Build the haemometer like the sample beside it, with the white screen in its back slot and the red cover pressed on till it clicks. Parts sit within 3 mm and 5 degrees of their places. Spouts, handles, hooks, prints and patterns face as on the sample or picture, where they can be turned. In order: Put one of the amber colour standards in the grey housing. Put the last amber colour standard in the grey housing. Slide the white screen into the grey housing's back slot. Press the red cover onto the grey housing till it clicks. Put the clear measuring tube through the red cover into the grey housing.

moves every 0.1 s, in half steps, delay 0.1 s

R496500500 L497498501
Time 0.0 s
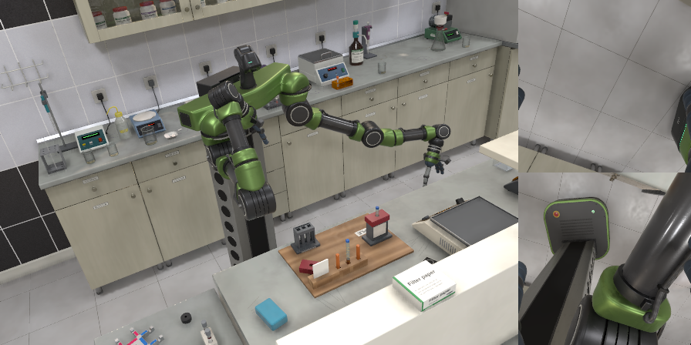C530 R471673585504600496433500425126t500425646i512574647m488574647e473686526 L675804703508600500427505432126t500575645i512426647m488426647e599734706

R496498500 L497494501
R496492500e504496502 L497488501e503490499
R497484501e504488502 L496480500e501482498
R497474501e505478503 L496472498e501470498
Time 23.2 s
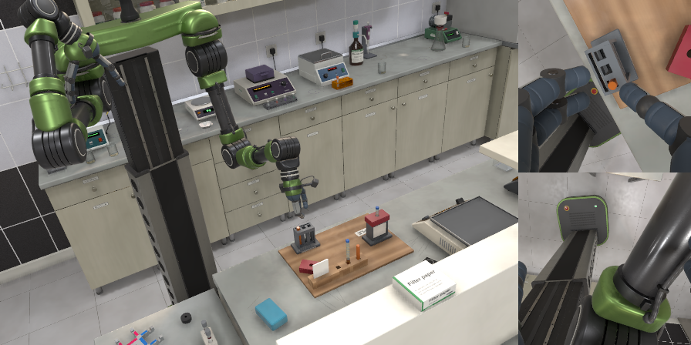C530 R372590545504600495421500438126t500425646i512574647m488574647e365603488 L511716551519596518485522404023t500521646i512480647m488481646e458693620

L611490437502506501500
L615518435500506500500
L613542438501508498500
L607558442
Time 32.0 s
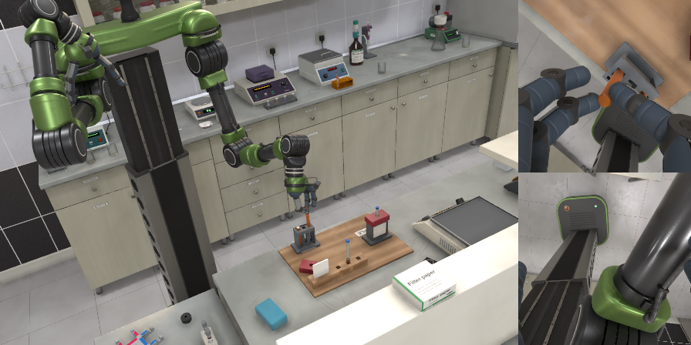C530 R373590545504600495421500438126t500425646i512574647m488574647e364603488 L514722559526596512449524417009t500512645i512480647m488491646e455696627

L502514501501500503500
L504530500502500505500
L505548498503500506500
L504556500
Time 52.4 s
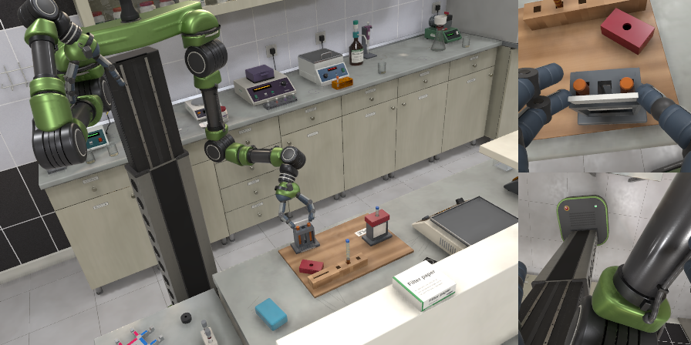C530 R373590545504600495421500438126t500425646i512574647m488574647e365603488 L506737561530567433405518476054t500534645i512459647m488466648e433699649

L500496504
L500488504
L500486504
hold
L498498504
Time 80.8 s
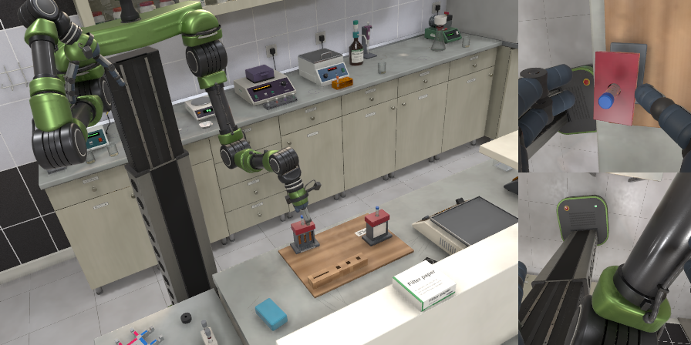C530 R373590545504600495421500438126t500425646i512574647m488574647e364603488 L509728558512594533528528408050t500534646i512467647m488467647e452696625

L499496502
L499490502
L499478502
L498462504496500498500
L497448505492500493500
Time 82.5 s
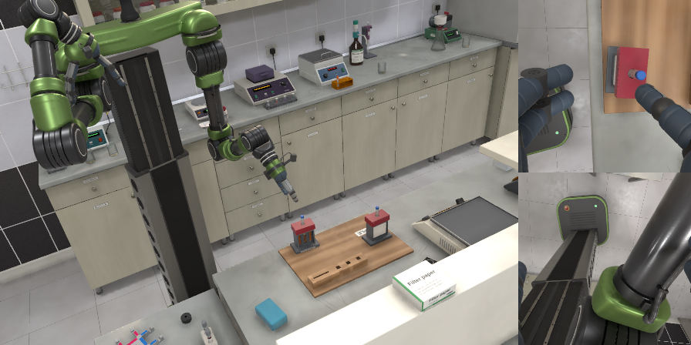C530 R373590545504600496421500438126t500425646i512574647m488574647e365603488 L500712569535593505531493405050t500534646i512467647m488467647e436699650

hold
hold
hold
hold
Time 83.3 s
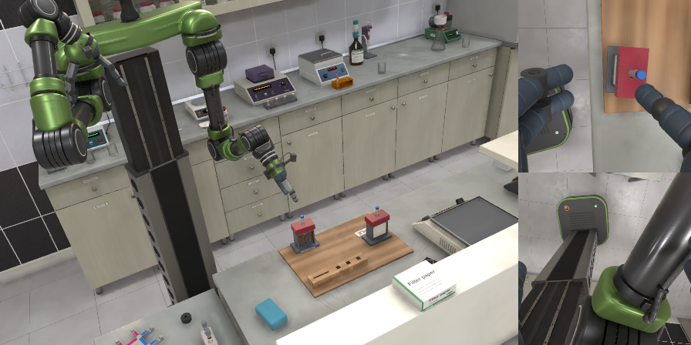C530 R373590545504600495421500438126t500425646i512574647m488574647e365603488 L500712569535593505531493405050t500534646i512467647m488467647e436699650

done
